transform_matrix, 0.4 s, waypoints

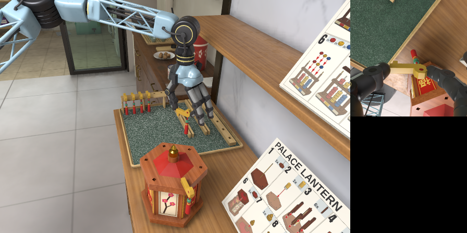R 765 -277 1027, -2 -6 -100, 12 -99 5, 57, tips 0 -42 176, 30 95 176, 0 38 177, -30 95 176. Base. Camera 174 -806 1533, 59 57 -57, 71 -70 3
matrix: 0.993 0.121 -0.015 0.765 0.120 -0.991 -0.055 -0.277 -0.022 0.053 -0.998 1.027; gripper: 0.057; thumb: 0.000 -0.042 0.176; index: 0.030 0.095 0.176; middle: 0.000 0.038 0.177; ring: -0.030 0.095 0.176
base: 0.000 0.000 0.000

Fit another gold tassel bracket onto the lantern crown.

matrix: 0.927 0.375 0.013 0.701 0.375 -0.925 -0.063 -0.412 -0.011 0.064 -0.998 1.047; gripper: 0.042; thumb: 0.000 -0.011 0.167; middle: 0.000 -0.005 0.161
